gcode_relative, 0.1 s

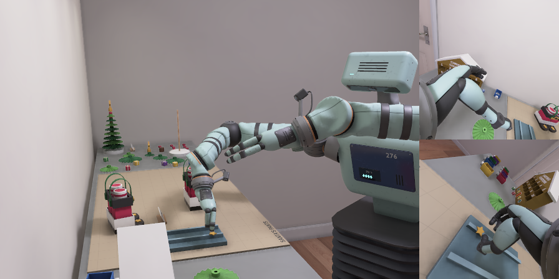R 572 -291 48, 0 0 -100, 60 80 0, 16, tips 14 19 90, 14 60 92, 5 36 63. L 671 -61 329, 8 -89 -46, -99 -10 2, 81, tips 13 20 98, 18 -99 98, 3 -99 100. Base. Camera 1331 543 539, -66 -72 -20, -73 68 -3

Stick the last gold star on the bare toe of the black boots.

T1 G91 G1 X-1.0 Y1.1 Z-1.9 A0.0 B0.0 C0.0 S16.5
